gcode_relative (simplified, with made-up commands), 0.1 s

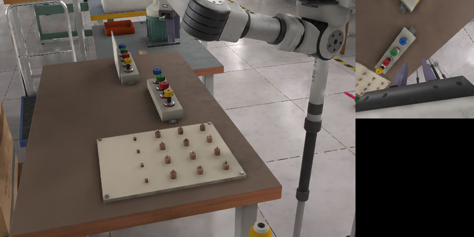R 570 -286 172, 0 0 -100, -59 -81 0, 35. Base. Camera 862 936 527, -21 -86 -46, -97 25 -4

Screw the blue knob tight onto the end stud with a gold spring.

G91 G1 X-1.7 Y-0.4 Z1.5
